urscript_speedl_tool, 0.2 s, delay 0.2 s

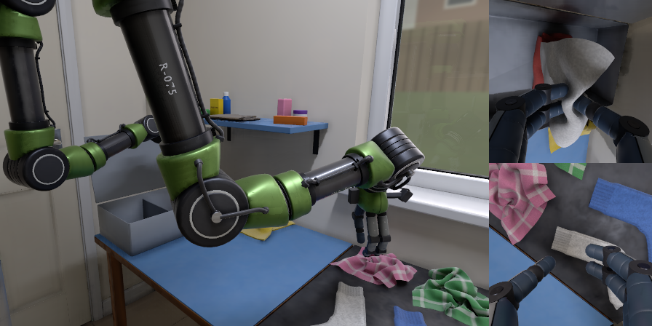R 276 320 623, 5 100 7, 8 7 -99, 35, tips 0 -26 146, 12 26 147, -12 25 147. L -198 273 1107, 31 88 37, 63 -48 61, 3, tips 0 10 141, 12 -10 144, -12 -11 145. Base. Camera 467, 0 22 98, 100 -1 0

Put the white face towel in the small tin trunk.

speedl(in_tool([0.000, 0.000, 0.000, 0.00, 0.00, 0.00]), a=5) # right
rq_move(185) # right
set_thumb([0.000, 0.000, 0.000]) # right
set_index([0.000, 0.000, 0.000]) # right
set_middle([0.000, 0.000, 0.000]) # right
speedl(in_tool([0.002, 0.059, 0.061, -0.12, -0.02, 0.01]), a=5) # left
rq_move(255) # left
set_thumb([0.000, 0.000, 0.000]) # left
set_index([0.000, 0.000, 0.000]) # left
set_middle([0.000, 0.000, 0.000]) # left
set_base([0.000, 0.000, 0.00])
